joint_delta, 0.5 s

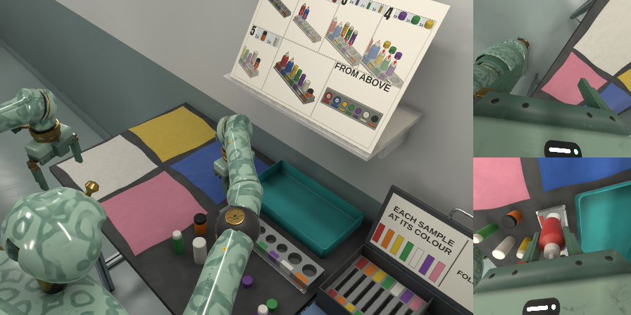R joints 116 -3 -93 32 -121 118 -75, 680 -56 123, -1 1 -100, 94 -34 -1, 41. L joints 148 68 -104 115 164 -133 8, 438 332 221, 0 -1 -100, 100 0 0, 110. Torso joints 175. Base. Camera -45 -443 962, 67 35 -66, 46 -89 0

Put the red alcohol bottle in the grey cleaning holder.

R467523507548496457546495 B500500500
